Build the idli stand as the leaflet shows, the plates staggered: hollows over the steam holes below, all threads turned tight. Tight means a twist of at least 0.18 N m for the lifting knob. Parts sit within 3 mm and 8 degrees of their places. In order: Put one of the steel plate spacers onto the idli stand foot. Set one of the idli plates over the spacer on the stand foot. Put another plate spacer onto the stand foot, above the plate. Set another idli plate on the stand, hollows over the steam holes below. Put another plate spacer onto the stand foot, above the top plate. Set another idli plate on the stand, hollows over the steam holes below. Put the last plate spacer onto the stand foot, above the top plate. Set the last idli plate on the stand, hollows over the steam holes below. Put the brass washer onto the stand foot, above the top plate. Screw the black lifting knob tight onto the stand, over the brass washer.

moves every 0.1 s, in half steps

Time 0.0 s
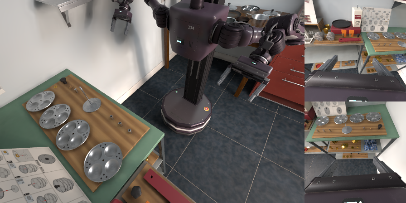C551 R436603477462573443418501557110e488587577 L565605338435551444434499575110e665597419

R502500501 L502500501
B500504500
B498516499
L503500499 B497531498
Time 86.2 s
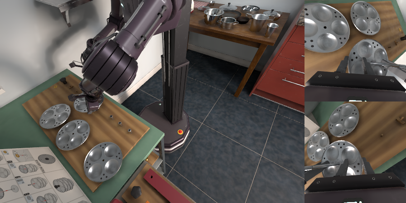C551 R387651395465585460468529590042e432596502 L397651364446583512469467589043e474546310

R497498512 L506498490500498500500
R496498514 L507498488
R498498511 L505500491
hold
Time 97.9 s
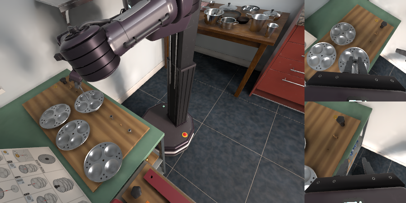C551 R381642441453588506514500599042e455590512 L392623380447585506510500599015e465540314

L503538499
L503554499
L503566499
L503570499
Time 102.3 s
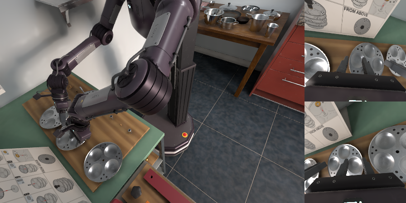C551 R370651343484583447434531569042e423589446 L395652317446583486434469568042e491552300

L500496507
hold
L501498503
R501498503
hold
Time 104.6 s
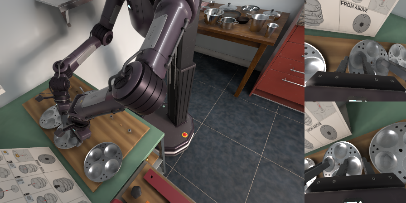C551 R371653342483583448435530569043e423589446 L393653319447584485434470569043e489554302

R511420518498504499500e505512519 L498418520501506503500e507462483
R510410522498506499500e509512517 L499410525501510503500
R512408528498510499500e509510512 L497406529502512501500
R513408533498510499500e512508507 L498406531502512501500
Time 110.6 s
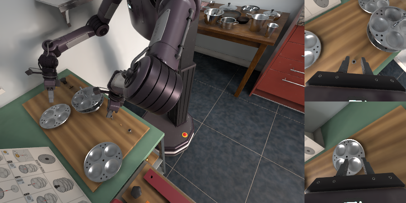C551 R339646378475583451447531579042e412584464 L428650354448585493486500599036e496549298

R459504483499492502500
R481500493
L503498502
hold
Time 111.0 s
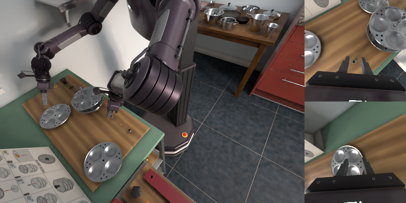C551 R333646375477583449444531577042e408578458 L428650354448585493486500599036e496549298

R502498504500500500500
hold
hold
R503498499
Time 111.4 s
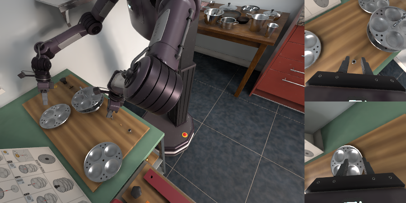C551 R333647375477583449444531577042e408578458 L428650354448585493486500599036e496549298

L502504501
L502516497
L502528497499500502500
L501536498e481512510
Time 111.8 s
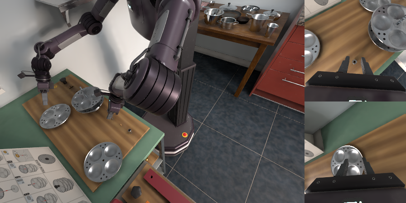C551 R333647375477583449444531577042e408578458 L428653353448585493486500599036e495551298

L501536498e481516512
L501530498e495520509
L504520500e501518505
L503508502
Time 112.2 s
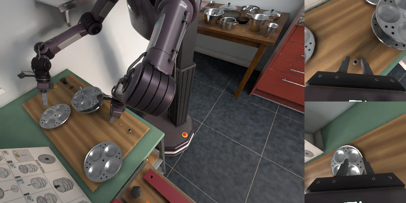C551 R333647375477583449444531577042e408578458 L428660353448585492486500599036e494554300

hold
hold
L502498501500500500474
hold
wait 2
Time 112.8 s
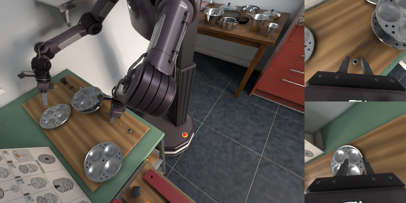C551 R333647375477583449444531577042e408578458 L428660353447585492486500599035e494554300

hold
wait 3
L502498501500500500494
hold
hold
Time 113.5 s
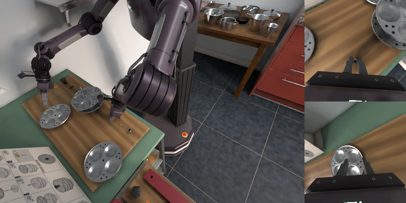C551 R333647375477583449444531577042e408578458 L428660353448585492486500599015e494554300

L502484501
L499464502
L494444506
L486430513498502499500
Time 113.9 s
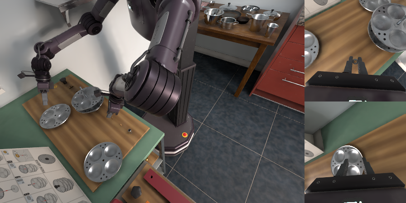C551 R333647375477583449444531577042e408578458 L427653353447585493486500599015e496551298

L473420523498506499500
L461416531500508500500
L457414535500508500500
L454414536500508500500e448472514
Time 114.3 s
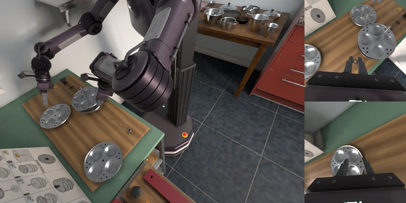C551 R333647375477583449444531577042e408578458 L418633361447585496492500600015e492547299

L450416538500510500500e441468519
L447424541498512499500e438474524
L438442547498512499500e432480530
L429460556500514500500e429484542
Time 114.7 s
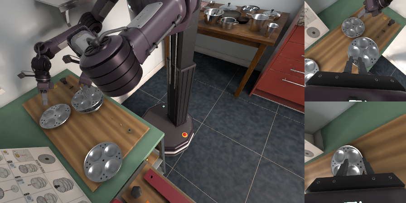C551 R333647375477583449444531577042e408578458 L405618370447585500501500600015e478541304

L428480558500514500500
L432492553500514500500
L456508537500510500500
L481520517501506503500
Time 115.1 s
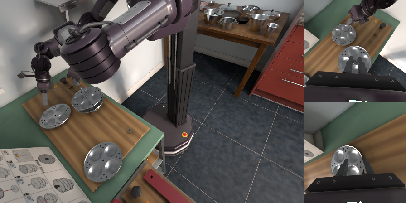C551 R333647375477583449444531577042e408578458 L392618381448585505510501599015e466541313

L495514504501502503500
hold
hold
R503498502 L504500500
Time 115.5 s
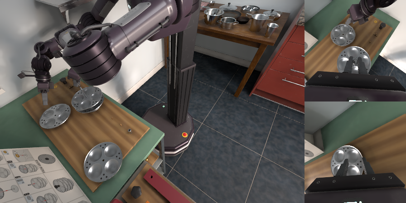C551 R333647375477583449444531577042e408578458 L392619381447585505510500599015e466542314

hold
hold
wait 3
L504504498
L504512498
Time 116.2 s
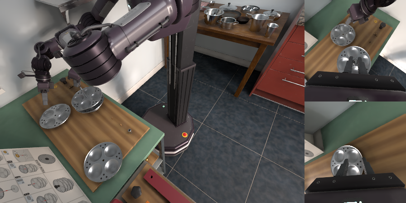C551 R333647375477583449444531577042e408578458 L392620380447585505510500599015e466542314

L504518498
L503522499
L503540499
L503556499
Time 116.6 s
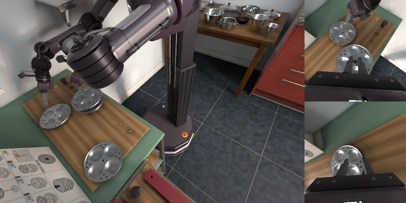C551 R333647375477583449444531577042e408578458 L392627380447585505510501599015e466545314

L502564501
L502564501
L503550499
L503532499500500500521
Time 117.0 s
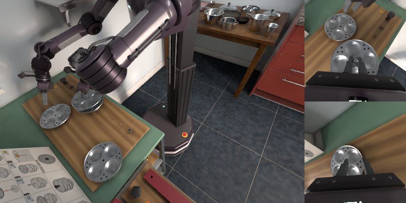C551 R333647375477583449444531577042e408578458 L392640380447585505510501599015e467552316

L504514500
hold
hold
hold
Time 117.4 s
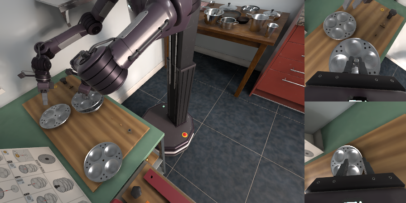C551 R333647375477583449444531577042e408578458 L392642380448585505510500599022e467553317

hold
hold
hold
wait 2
R504506500 L502484501
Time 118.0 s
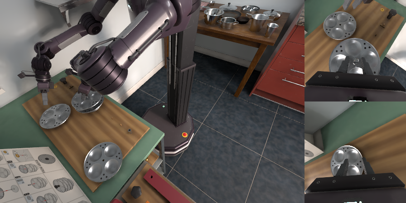C551 R333647375477583449444531577042e408578458 L392642380448585505510501599036e467552316

R503516502 L502464501502498501506
R504520500502498501500 L502438501503494502500e499472490
R504516500 L501418498504488500500
R504508500 L492408491509482501500
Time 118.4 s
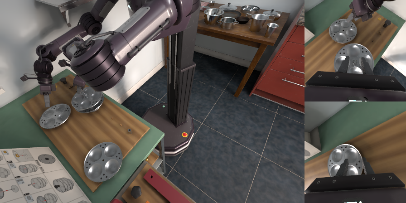C551 R333651375477584450443531577042e408578456 L392627380447584504504497600037e467547314

L481414480511478502500
L458448460509478501500
R502496501 L438490443509478501500
L434528439511476502500
